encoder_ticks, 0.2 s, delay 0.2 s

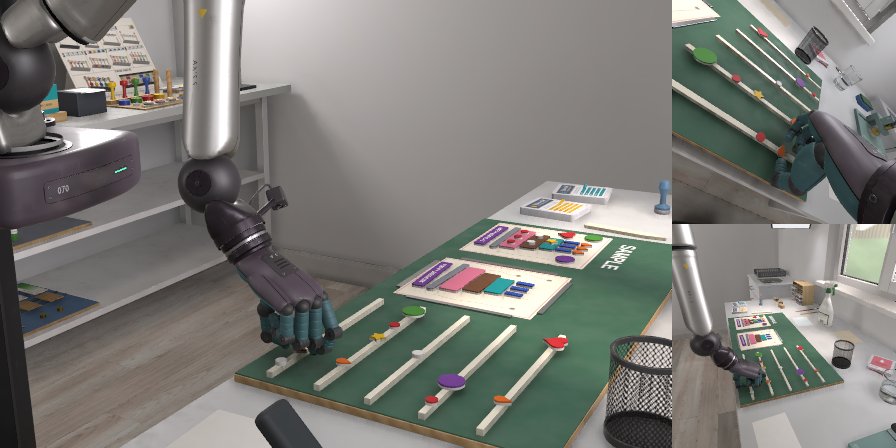R joints -18 53 -16 127 0 -34 22, 457 7 768, 0 0 -100, 99 -17 0, 15, tips 17 26 107, 17 69 108, 6 43 74, -10 40 66, -21 39 60. Torso joints 692. Camera 871 -883 1216, -36 89 -28, 93 37 -1
1842,2653,1865,3497,2053,1655,2295,15,17,26,107,17,69,108,6,43,74,-10,40,66,-21,39,60,692

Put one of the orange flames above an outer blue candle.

1840,2655,1865,3494,2054,1657,2295,8,17,31,107,18,61,108,6,43,75,-10,41,67,-21,40,59,692
